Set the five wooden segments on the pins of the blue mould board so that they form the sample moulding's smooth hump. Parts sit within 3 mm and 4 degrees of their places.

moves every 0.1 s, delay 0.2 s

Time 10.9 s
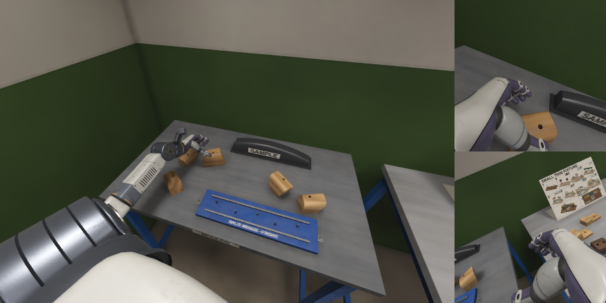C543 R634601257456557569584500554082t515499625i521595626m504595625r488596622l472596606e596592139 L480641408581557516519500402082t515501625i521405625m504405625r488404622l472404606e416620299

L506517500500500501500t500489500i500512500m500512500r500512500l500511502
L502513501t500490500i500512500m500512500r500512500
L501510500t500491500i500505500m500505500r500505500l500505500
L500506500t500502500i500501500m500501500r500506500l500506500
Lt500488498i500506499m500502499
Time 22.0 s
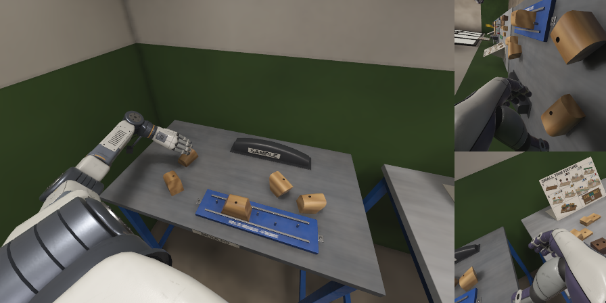C543 R635601257456557569584500554082t515499625i521595626m504595625r488596622l472596606e597592139 L447639406536577553417500555082t515501624i521405626m504405626r488404622l473407608e405596317

L508531511t500488500i500511500m500512500r500512500l499513501
L505526507t500489500i500511500m500512500r500512500
L502519504t500489500i500511500m500512500r500512500l500506499
L501514501t499492500i500504500m500505500r500505500
L500507500t499497500i500505500m500501500r500505500
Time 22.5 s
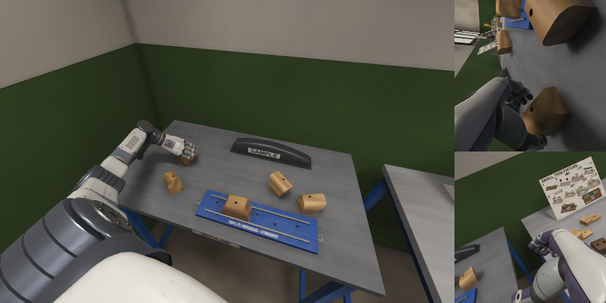C543 R634601257456557569584500554082t515499625i521595626m504595625r488596622l472596606e596592139 L451653412536577554417500556061t516491625i521415626m504416626r488415622l473420610e415601323

Lt500495499m500503499r500505500l500502500
Lt502480496i500511498m500508498
Lt504465491i500518496m500511497r500505499
Lt504461489i499520496m500512497r500506499
Li499521496m500514497l500503500
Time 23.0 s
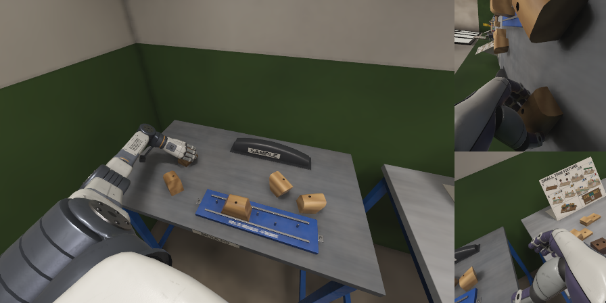C543 R634601257456557569584500554082t515499625i521595626m504595625r488596622l472596606e596592139 L451656412535577554417499556052t515487624i521420626m504420625r488423622l473422609e417602324

L500501500t504465491i499519497m501513498r500505499
Lt503469493i500517497m501511498
Lt503475495i500514498m501509498r501504499
L500496500t502483498i500510499m500507499r501502500
L499488500t502487499i500507500m500506499
L499475501t501489499i500506500m500505499r500501500
L500462501t499489499e484487497
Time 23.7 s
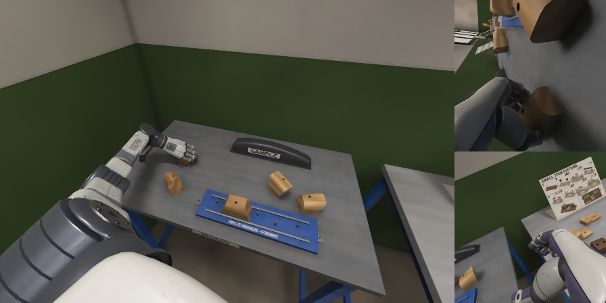C543 R635601257456557569584500554082t515499625i521595626m504595625r488596622l472596606e596592139 L451655412535577554417499556051t517487625i521421625m504421626r488423622l473425609e416601323

L500454500t499484498i500509499m500506499r500501500e481483498
L500452499t499477496i500512498m500508498r500502500
L500456500t500475495i500513498
L500464500i500513498m500509498r500503499l500501500
L500474500
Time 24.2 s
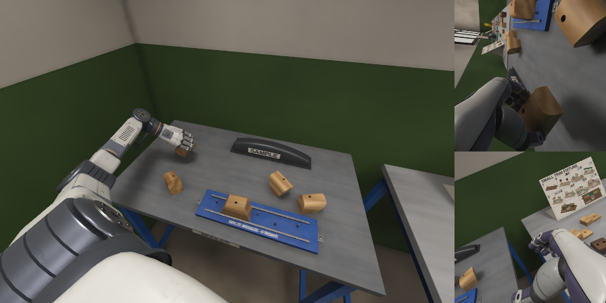C543 R635601257456557569584500554082t515499625i521595626m504595625r488596622l472596606e596592139 L451636412535577554417499555051t516487624i521421625m504421625r488423622l473425609e410596323

L500480500t500477496
L501487500t499478496i499512498m501508498r500502500
Lt499479497m501508499
Li500511499
Lt499480497
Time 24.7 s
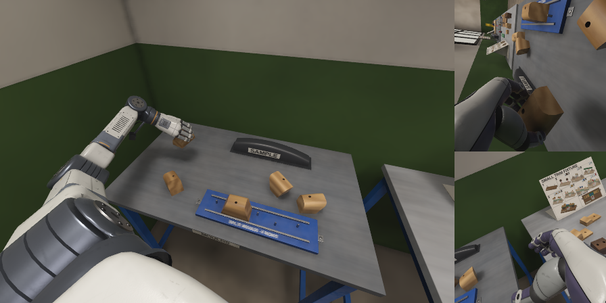C543 R635601257456557569584500554082t515499625i521595626m504595625r488596622l472596606e596592139 L451626412535577554417499555051t516487624i521421625m504421625r487424621l473426609e407591323

hold
Lt499481497m500507498 B500499501
Li499510498 B500492505
Lt499482497 B500480513
B500465523
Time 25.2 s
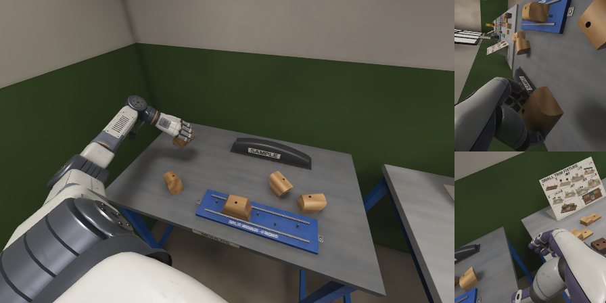C543 R635601257456557569584500554082t515499625i521595626m504595625r488596622l472596606e596592139 L452626412535577554417500556051t516487624i521421626m504421626r487424622l473426609e407591323

Lt500479497i500510499 B499452532
Lt500477497i500511499m500507499 B498443538
L502497497t500476496m500508499 B496438542
Lt500477496 B494436543
Lt500479496 B493439542
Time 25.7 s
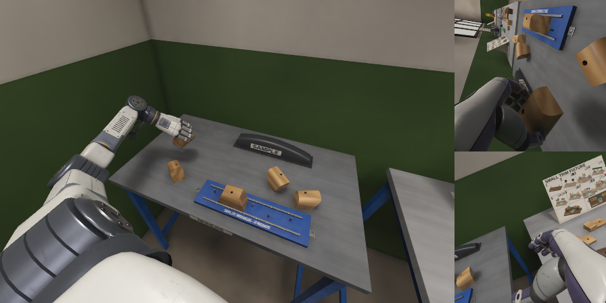C543 R634601257456557569584500554082t515499625i521595626m504595625r488596622l472596606e593592140 L451625412535577554417500556051t516487625i521421625m504421626r487424622l473426609e406591327

B492446537
Lt500481497i500511499m500508498 B492456530
Li500510499 B494469521
Lt499482497 B496484512
Lm500507498
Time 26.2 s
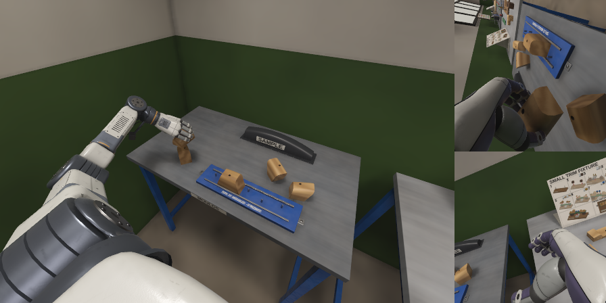C542 R634602257455557569584500554082t515499625i521595626m504595625r488596622l472596606e596592140 L451625412535576554417499556051t516487624i521421626m504421626r487424622l473426609e406591324

hold
hold
Lt500479497
hold
Li499511498m501508498
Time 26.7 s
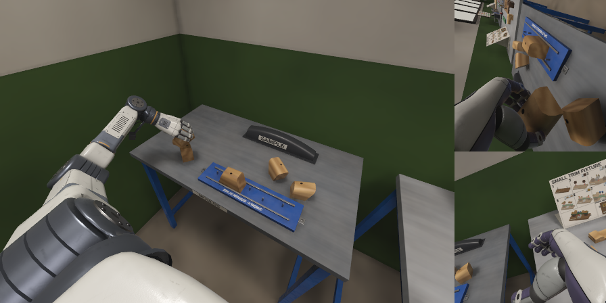C543 R635601257456557569584500554082t515499625i521595626m504595625r488596622l472596606e597592138 L452626412535577554417500556051t515487624i521421626m504421626r487424622l473426609e407591322

hold
hold
hold
Lt500478497
hold
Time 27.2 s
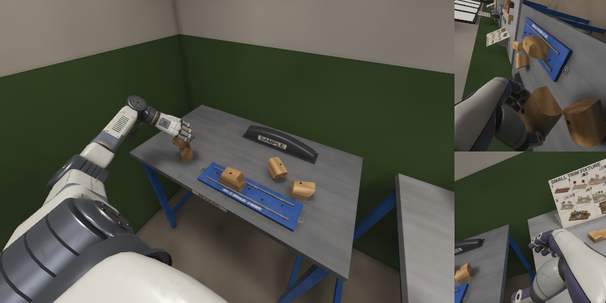C543 R635601257456557569584500554082t515499625i521595626m504595625r488596622l472596606e597592139 L451626412535577554417500556051t515487624i521421625m504422625r487424622l473426609e407591323

L504496497500498500500
L510492495500496500500
L521491491500492500500
L532492486500488500500t500479497
L541494480500484500500
